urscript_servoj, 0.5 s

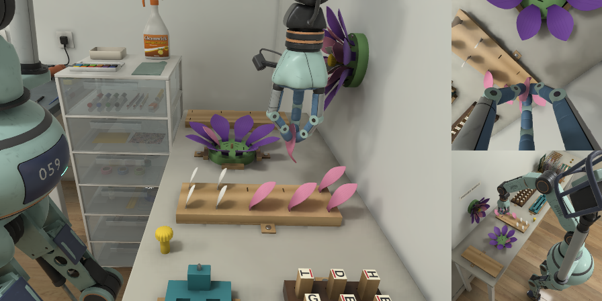R joints -4 35 91 -1 46 -18, 536 41 127, 1 0 -100, 92 39 1, 2, tips 0 -10 146, 7 4 146, -7 4 146. Torso joints 290. Base. Camera 481 -534 365, -10 89 -44, 99 13 3
servoj([-0.0755, 0.6175, 1.5923, -0.0177, 0.8033, -0.3170])
rq_move(252)
set_thumb([0.000, -0.010, 0.146])
set_index([0.007, 0.004, 0.146])
set_middle([-0.007, 0.004, 0.146])
set_torso([0.290])
set_base([0.000, 0.000, 0.0000])

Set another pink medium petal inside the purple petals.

servoj([-0.2167, 0.5191, 1.7838, -0.0415, 0.7205, -0.9773])
rq_move(255)
set_thumb([0.000, -0.008, 0.145])
set_index([0.006, 0.003, 0.145])
set_middle([-0.006, 0.003, 0.145])
